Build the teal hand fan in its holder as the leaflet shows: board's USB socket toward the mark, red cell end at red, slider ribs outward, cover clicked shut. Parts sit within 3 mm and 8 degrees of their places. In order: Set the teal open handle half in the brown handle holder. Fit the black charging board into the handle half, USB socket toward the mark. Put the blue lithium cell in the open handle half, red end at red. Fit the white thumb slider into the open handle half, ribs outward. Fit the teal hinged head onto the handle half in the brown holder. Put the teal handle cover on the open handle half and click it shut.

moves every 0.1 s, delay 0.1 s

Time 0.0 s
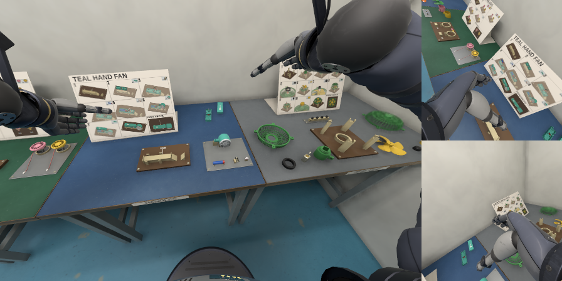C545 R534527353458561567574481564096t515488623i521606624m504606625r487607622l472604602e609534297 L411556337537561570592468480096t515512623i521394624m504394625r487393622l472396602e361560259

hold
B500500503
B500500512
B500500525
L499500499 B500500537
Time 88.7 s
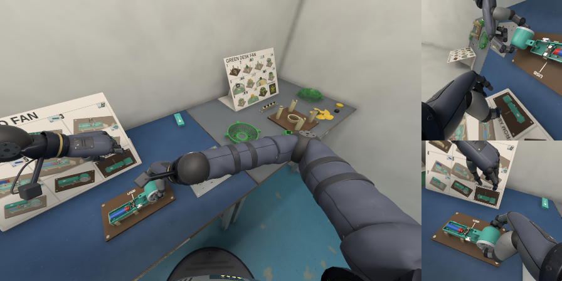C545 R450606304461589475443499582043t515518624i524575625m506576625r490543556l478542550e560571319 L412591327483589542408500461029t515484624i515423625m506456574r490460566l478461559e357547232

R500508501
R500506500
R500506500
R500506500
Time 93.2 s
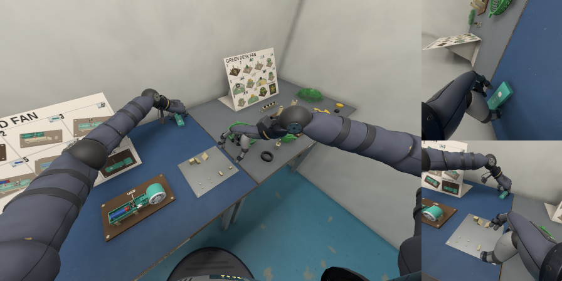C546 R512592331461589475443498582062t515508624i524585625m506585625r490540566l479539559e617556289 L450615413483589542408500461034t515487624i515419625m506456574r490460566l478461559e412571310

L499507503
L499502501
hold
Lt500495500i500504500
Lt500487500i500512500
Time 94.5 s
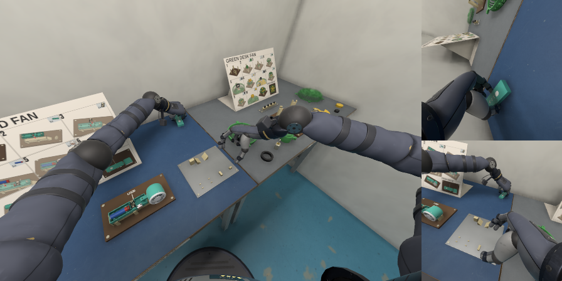C546 R512592331461589475443498582062t515508624i524585625m506585625r490540566l479539559e617556289 L450618414482589542408500461016t515475624i515432625m507456572r490460563l479461557e415572311

Lm500500497l500500498
Lm500500497r500500497l501499498
Li504527490m500500497r500500497l501499498
L500498500
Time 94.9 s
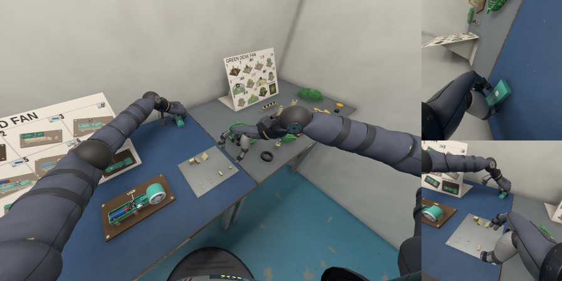C545 R512592331461589475443498582062t515508624i524585625m506585625r490540566l479539559e617556289 L450618414482589542408500461016t515475624i516432625m507456568r490460560l479460554e415572311

L500489500t503473491m500500497r500499498l500500498
L500479500
L500471500
L500469497t504473491m500499498r499499499l500499499
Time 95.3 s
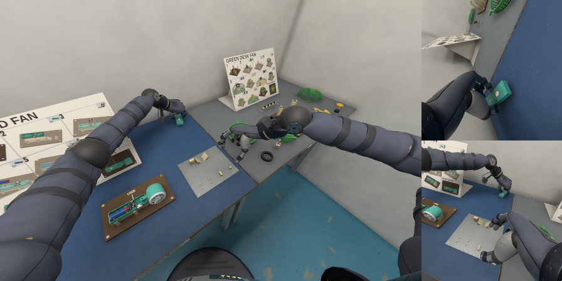C546 R512592331461589475443498582062t515508624i524585625m506585625r490540566l479539559e617556289 L450614414483589542408500461016t514475624i517432625m507456565r491459558l479460552e414570311

L498468489500503501500e482487496
Re500496500 L495472478500507501500e472491491
L493481463500512500500t505473491r500499499l500499499e461500482
L491491451499516499500
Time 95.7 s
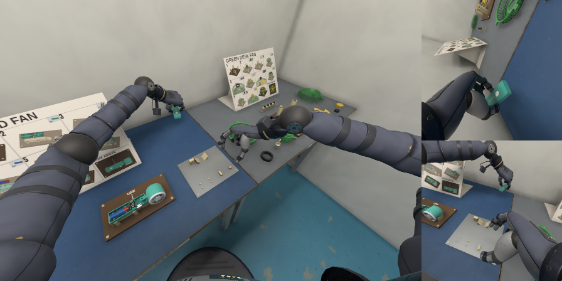C546 R512592331461589475443498582062t515508624i524585625m506585625r490540566l479539559e617556289 L449601409484589543406499465016t514475624i517432625m507455563r490459557l479459551e406566309

L489497445499518500500
L490497445499518500500
L490498444499518500500
L490498444499518499500
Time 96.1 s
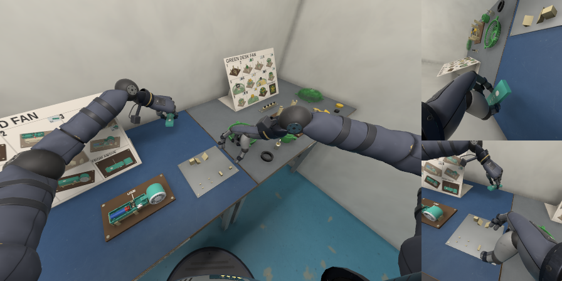C546 R512592331461589475443498582062t515508624i524585625m506585625r490540566l479539559e617556289 L446598388494589546401499489016t516475624i517432625m507455563r490458556l478458551e389569298

L490499445499518499500e470502468
L490500445499518500500e473499469
L490500445499518500500e475498468
L490501445499519500500e477497468
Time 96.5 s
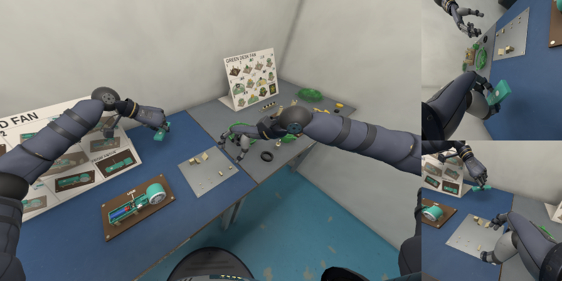C545 R512592331461589475443498582062t515508624i524585625m506585625r490540566l479539559e617556289 L442597364506589546401499514016t516475624i517432625m507455563r490458556l478458551e376570284

L490501446499519500500
L490501446498518500500
L490501446498518499500
L491502445499518499500
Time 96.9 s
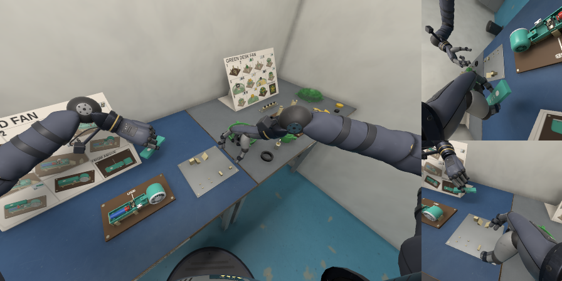C546 R512592331461589475443498582062t515508624i524585625m506585625r490540566l479539559e617556289 L438597341517589542408499540016t516475624i517432625m507455563r490458556l478458551e367569270

L491502445499518500500
L490503446499518500500
L490503447499518500500
L491504447499518500500t505473491r500499500
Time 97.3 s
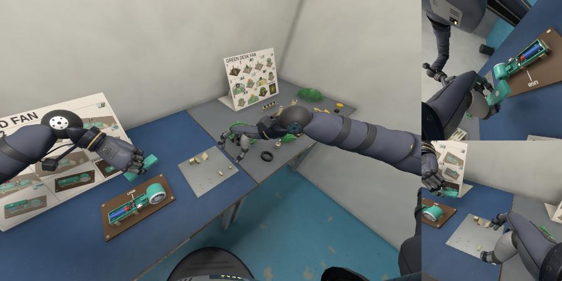C545 R512592331461589475443498582062t515508624i524585625m506585625r490540566l479539559e617556289 L435598318527589536422499562016t516475624i517432625m507455563r490458556l478458551e360564255

L491504448499518500500
L491506452499516499500
L494513468499511499500
L498518486
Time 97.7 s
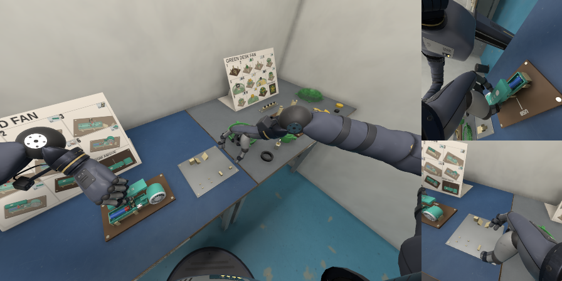C545 R512592331461589475443498582062t515508624i524585625m506585625r490540566l479539559e617556289 L431600296535589528439499579017t518475624i517432625m507455563r490457556l478458551e357554241

L500513497499502500500
Lt501472490
hold
L500500499
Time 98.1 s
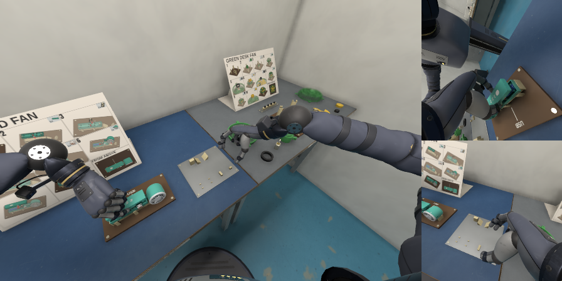C546 R512592331461589475443498582062t515508624i524585625m506585625r490540566l479539559e617556289 L431605292537589526443500582017t519475624i517432625m507455563r490457556l478458551e357553239

hold
L500502500501501500500
L501505500501503499500
L501506500501503499500
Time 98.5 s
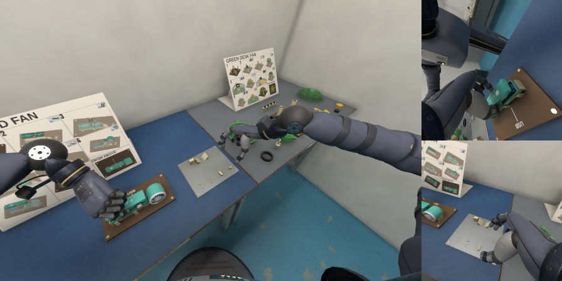C546 R512592331461589475443498582062t515508624i524585625m506585625r490540566l479539559e617556289 L431605292537589526444500583016t518474624i517432625m507455563r490457556l478458551e357553239

L501507500501502500500
L501506500501501500500
L500505500
L500504500
